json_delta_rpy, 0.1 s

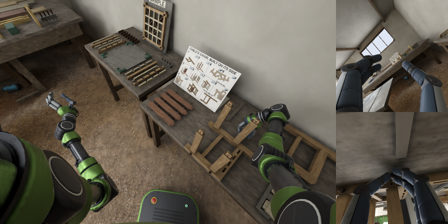R 545 -396 825, -43 27 -86, -62 -78 7, 3, tips 0 -10 145, 12 9 146, -12 11 146. L 529 683 1045, 62 73 30, 65 -26 -71, 45, tips 0 32 146, 12 -30 146, -12 -31 146. Base. Head 8 55. Camera 106 10 1630, 56 8 -82, 14 -99 0

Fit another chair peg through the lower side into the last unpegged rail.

{"right": {"grip": 0.00}}
